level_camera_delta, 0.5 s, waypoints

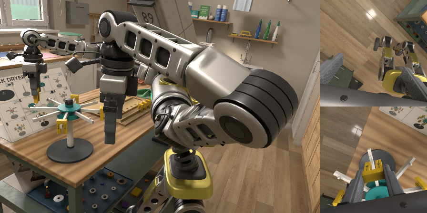R -466 347 896, 1 100 0, -18 0 98, 35. L -76 244 469, 0 100 0, -4 0 100, 110. Base. Camera 631, 4 37 93, 99 -11 0

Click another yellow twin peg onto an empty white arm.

R493508492500502501465 L500500501 B500500500
